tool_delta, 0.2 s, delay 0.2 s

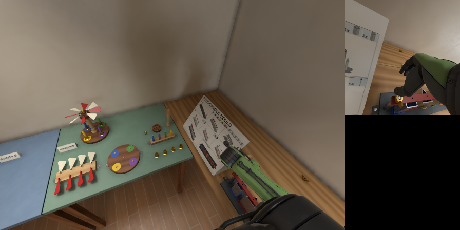R 363 686 314, 13 99 8, 99 -12 -7, 44, tips 17 15 125, 23 74 125, 6 75 125, -10 40 66. Base. Camera 1612, 0 69 72, 100 0 0

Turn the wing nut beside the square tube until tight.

R475495498501494492493t499507499i500500500m500500500r500501499 B500500500
